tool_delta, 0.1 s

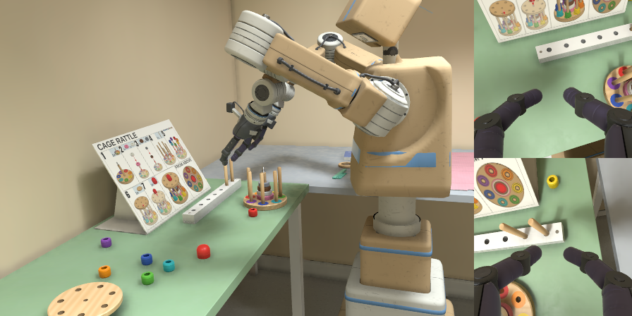R 19 341 1528, -56 82 9, 48 24 84, 23, tips 0 -20 146, 0 19 146. L -39 288 1151, -47 80 38, 60 -3 80, 22, tips 0 19 146, 0 -19 147. Base. Camera 495, -2 24 97, 100 7 0

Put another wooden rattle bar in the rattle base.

R523472534505516461503t500499500i500502501 L480440485507494492501t500500500i500499500 B500500500
